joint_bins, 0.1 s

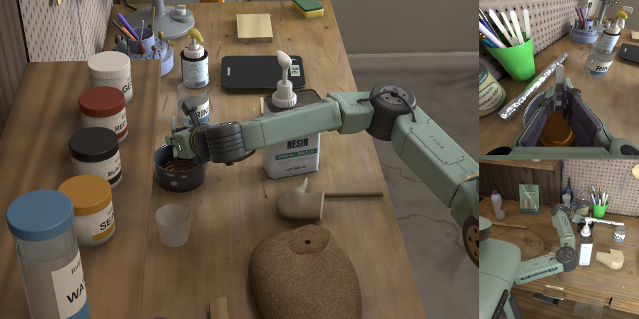R joints 72 99 -87 96 -141 88 85, 814 -398 991, 42 -77 -48, -88 -48 1, 8. Torso joints 609. Base. Camera 761 1035 1980, -5 -81 -59, -100 6 0

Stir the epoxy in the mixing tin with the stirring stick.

127 128 128 133 128 133 131 0 128 128 128 128
